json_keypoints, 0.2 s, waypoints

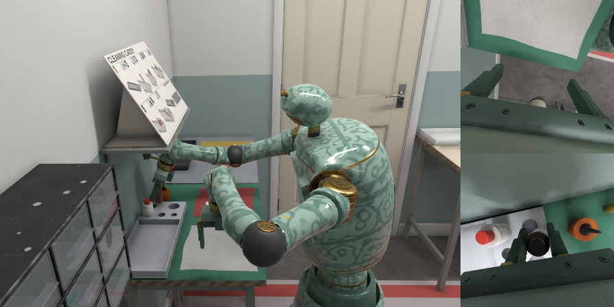R 732 -182 87, 41 -2 -91, 0 -100 2, 32. L 434 208 125, 0 0 -100, -100 -1 0, 110. Base. Camera 362 1092 788, 4 -92 -39, -100 -4 -3
{"right": {"points": [683.2, -180.2, 196.2, 732.3, -155.9, 86.3, 732.4, -208.1, 87.2]}, "left": {"points": [434.1, 208.3, 244.9, 368.7, 207.2, 125.1, 498.7, 208.4, 124.7]}, "base": [0.0, 0.0, 0.000]}

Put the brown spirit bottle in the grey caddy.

{"right": {"points": [700.5, -163.7, 195.5, 750.7, -142.1, 86.2, 750.8, -188.6, 86.9]}, "left": {"points": [433.9, 208.4, 245.0, 368.5, 207.2, 125.2, 498.5, 208.3, 124.7]}, "base": [-0.1, 0.0, 0.000]}
